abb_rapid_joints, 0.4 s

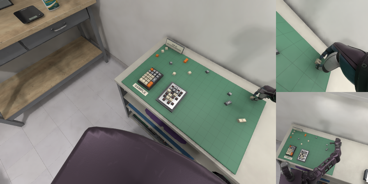R joints 77 48 -115 47 99 -22 14, 609 -433 28, 0 0 -100, 98 -20 0, 11, tips 13 22 104, 13 56 105, 5 37 62, -8 34 55, -18 33 49. Torso joints 736. Base. Camera 109 24 587, 42 20 -89, 42 -91 0
MoveAbsJ [76.7,48.5,-114.9,46.6,98.8,-22.4,14.2], vmax, fine, tool0;
g_MoveTo 11.3;
Set_thumb [12.8,22.4,104.4];
Set_index [13.2,56.0,105.3];
Set_middle [5.5,36.6,62.0];
Set_ring [-8.4,33.7,55.1];
Set_little [-17.6,33.3,49.5];
Set_torso [735.7];
Set_base [0.0,0.0,0.0];

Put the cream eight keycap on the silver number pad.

MoveAbsJ [75.1,47.7,-113.6,44.8,100.0,-22.0,12.2], vmax, fine, tool0;
g_MoveTo 1.9;
Set_thumb [12.9,29.6,104.4];
Set_index [13.2,48.4,105.4];
Set_middle [5.4,36.7,61.6];
Set_ring [-8.4,33.8,55.2];
Set_little [-18.2,33.3,48.9];
Set_base [0.1,0.0,0.0];
